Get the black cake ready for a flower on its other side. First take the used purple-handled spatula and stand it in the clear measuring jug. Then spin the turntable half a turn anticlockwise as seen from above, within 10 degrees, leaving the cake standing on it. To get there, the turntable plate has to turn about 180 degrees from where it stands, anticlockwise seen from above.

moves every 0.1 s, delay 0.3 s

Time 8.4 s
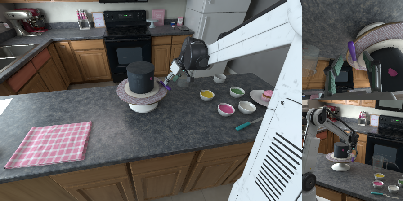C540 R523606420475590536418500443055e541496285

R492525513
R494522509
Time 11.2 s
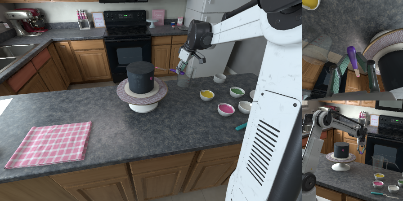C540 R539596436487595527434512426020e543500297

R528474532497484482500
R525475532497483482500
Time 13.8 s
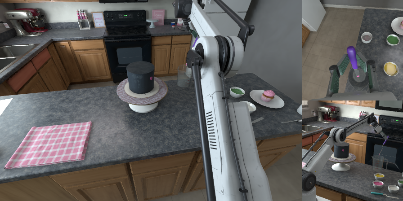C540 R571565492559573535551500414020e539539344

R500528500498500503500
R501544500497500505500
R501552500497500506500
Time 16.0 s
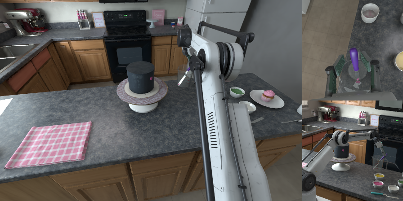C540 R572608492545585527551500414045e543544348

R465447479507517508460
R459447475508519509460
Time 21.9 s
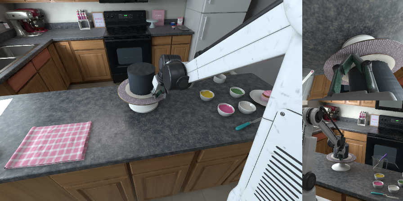C540 R503619404480593532407492464000e536495282

R513502555497495508500
R507502555497495507500
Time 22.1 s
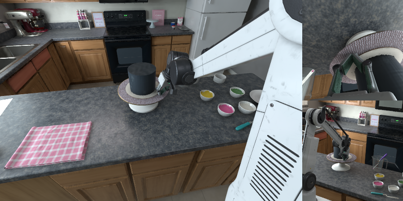C540 R509619411475592530408488462000e537497288

R501502550497496506500
R496502544498497505500
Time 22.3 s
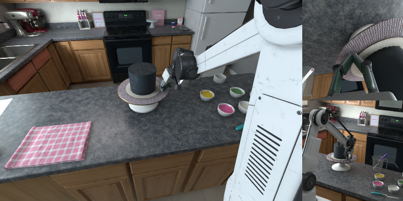C540 R513619419470591527410483460000e539500295

R494502534498497504500
R494503526499498503500
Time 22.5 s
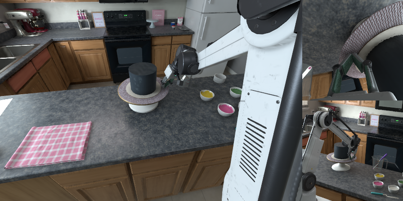C540 R515618428466591525412478457000e540503303

R496502516499499502500
hold
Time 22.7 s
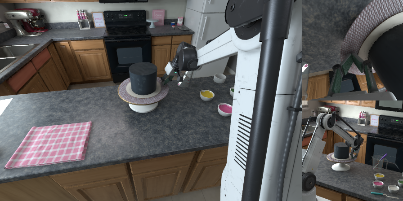C540 R514618435462590522414475456000e540507310

R500502504
hold
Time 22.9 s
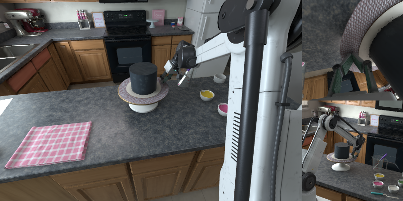C540 R513618440460589521415472455000e541510314

hold
hold
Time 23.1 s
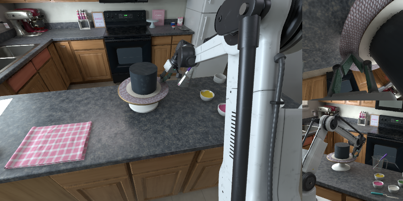C540 R513618442459589520416471455000e540511316

R502493500
R504483498501500499540
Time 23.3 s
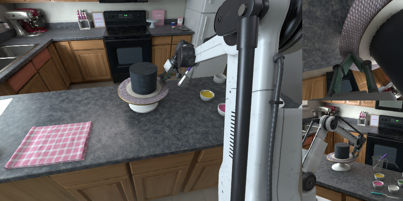C540 R512619442459589520416471455000e540511316

R510472491502501498540
R516465481504501496540
R525464472505502493540
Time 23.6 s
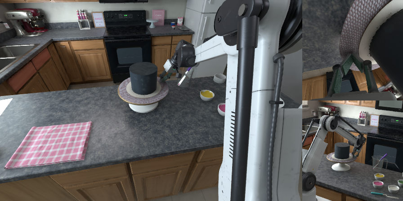C540 R513618442459589520416471455000e541511316

R531465465507503491540
R534468462508504489540
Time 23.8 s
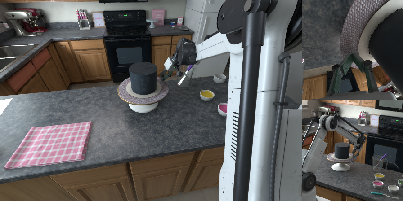C540 R514614441460589521415472455007e541509313

R534470461508504489540
R531473464507504490540
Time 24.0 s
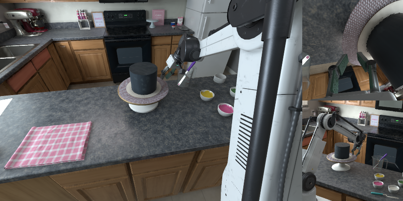C540 R517608437463590524414476455033e541505306

R528475468506503491540
R524480473505503492536
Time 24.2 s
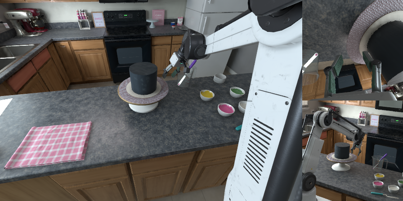C540 R523603431468591528412483456062e542500296

R519484479504502494500
R512489486503501496500
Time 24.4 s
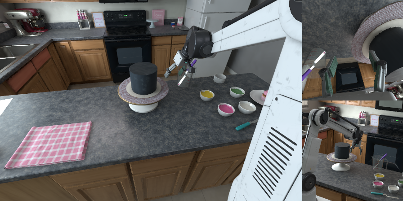C540 R528598425475591533410490457090e542497287

R506494493
hold
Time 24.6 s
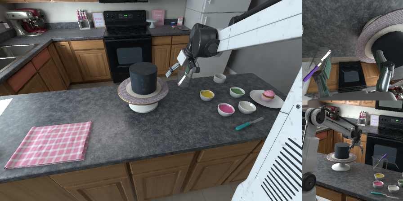C540 R532594420479591536409496459119e542494279

R501500500
hold
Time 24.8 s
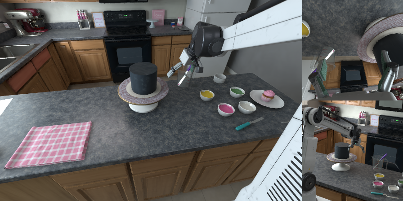C540 R535592417482591538409499459126e542493275

hold
hold
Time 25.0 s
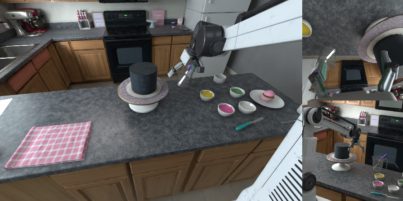C540 R535591417483591539409500459126e542493273

hold
hold
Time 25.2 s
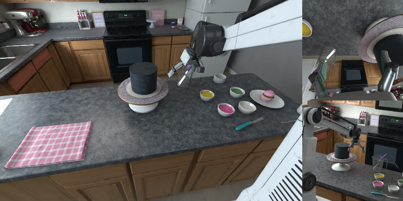C540 R536591417483591539409500459126e542493273

hold
hold
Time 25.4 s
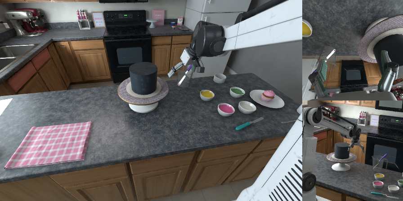C540 R536592417483591539409500459126e542493273

hold
hold
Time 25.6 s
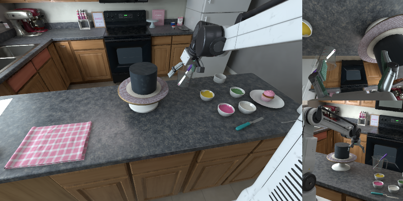C540 R536592417483591539409500459126e542493273

done
